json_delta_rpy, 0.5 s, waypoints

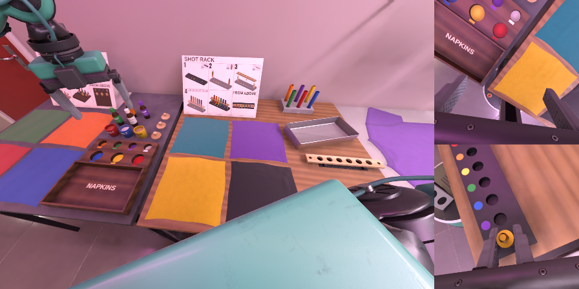R -10 -653 879, 38 46 -80, 76 -65 -1, 19. L 514 138 1142, 0 0 -100, 0 -100 0, 110. Base. Camera 124 -29 1369, 60 -22 -77, -35 -94 0

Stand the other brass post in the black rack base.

{"right": {"position": {"x": -0.6, "y": -0.5, "z": -4.5}, "rotation": {"roll": 0.0, "pitch": 0.1, "yaw": 0.0}, "grip": 0.00}, "left": {"position": {"x": -0.1, "y": 0.0, "z": 0.1}, "rotation": {"roll": -0.1, "pitch": 0.0, "yaw": 0.0}}}
